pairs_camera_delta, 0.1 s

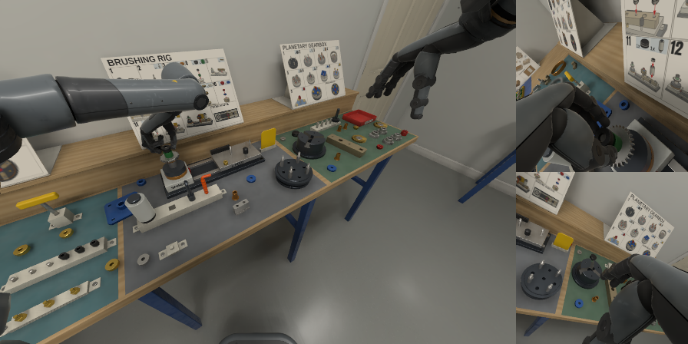R 291 -152 368, 0 74 67, -17 -66 73, 96, tips 17 -13 122, 29 106 123, 6 107 125, -18 107 121. L -309 -84 572, 1 74 67, 95 -21 22, 27, tips 17 -24 124, 25 -68 125, 6 -67 125, -13 -40 67. Base. Head 0 42. Camera 1342, 0 -74 -67

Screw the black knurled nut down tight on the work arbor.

R: position x=+0 y=+0 z=+0 rotation rx=+0.0 ry=-0.1 rz=+0.0 | L: position x=+1 y=-2 z=-1 rotation rx=+0.0 ry=-4.1 rz=-3.0 grip=-2 thumb thumb_x=+0 thumb_y=+1 thumb_z=+0 index index_x=-1 index_y=+2 index_z=+0 middle middle_x=+0 middle_y=+1 middle_z=+0 ring ring_x=+0 ring_y=+0 ring_z=+0 | base forward=+0 left=+0 turn_left=+0.0 | head pan=+0.1 tilt=+0.0
